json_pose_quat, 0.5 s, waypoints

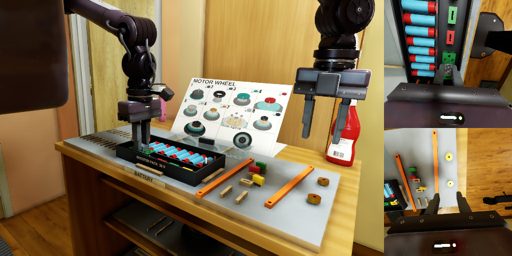R 474 -351 157, 0 0 -100, 0 -100 0, 40. L 395 60 61, 0 0 -100, -100 -1 0, 16. Base. Camera -25 -410 280, 78 57 -26, 59 -80 3
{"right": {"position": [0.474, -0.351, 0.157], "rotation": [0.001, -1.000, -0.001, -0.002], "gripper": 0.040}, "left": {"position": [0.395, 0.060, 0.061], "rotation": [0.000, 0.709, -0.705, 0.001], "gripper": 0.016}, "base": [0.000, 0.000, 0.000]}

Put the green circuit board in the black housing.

{"left": {"position": [0.396, 0.062, 0.046], "gripper": 0.000}}
